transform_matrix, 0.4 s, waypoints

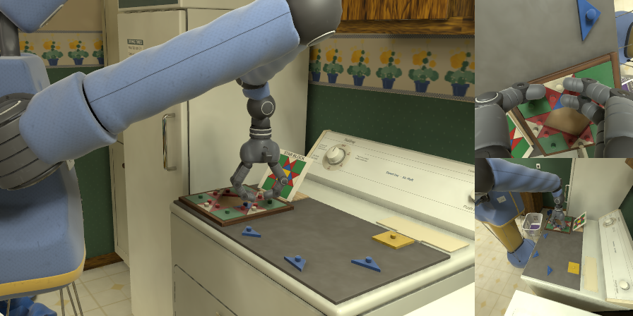R 654 49 62, 0 1 -100, -99 16 0, 24, tips 0 -24 158, 15 23 160, -15 22 160. Base. Camera 153 -1168 523, 33 91 -25, 94 -33 1
matrix: -0.160 -0.987 0.001 0.654 -0.987 0.160 0.006 0.049 -0.006 0.000 -1.000 0.062; gripper: 0.024; thumb: 0.000 -0.024 0.158; index: 0.015 0.023 0.160; middle: -0.015 0.022 0.160
base: 0.000 0.000 0.000

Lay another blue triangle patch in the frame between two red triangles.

matrix: -0.414 -0.910 -0.002 0.700 -0.910 0.414 0.000 -0.096 0.001 0.002 -1.000 0.063; thumb: 0.000 -0.025 0.159; index: 0.015 0.022 0.160
